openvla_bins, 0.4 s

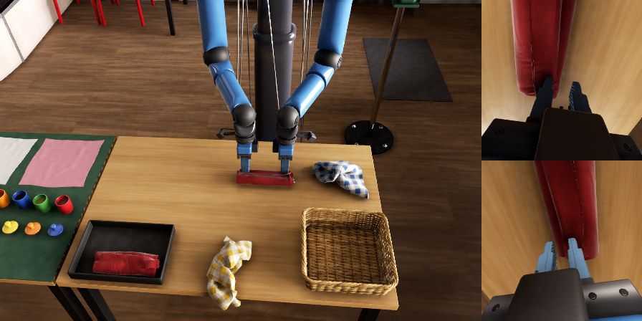R 18 21 1534, 3 77 64, -9 64 -76, 21. L 161 22 1535, 3 74 67, 10 -67 73, 27. Base. Camera 1156, -3 -70 -72

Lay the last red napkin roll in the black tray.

128 114 122 144 129 126 142 128 117 114 138 129 126 150 128 128 128
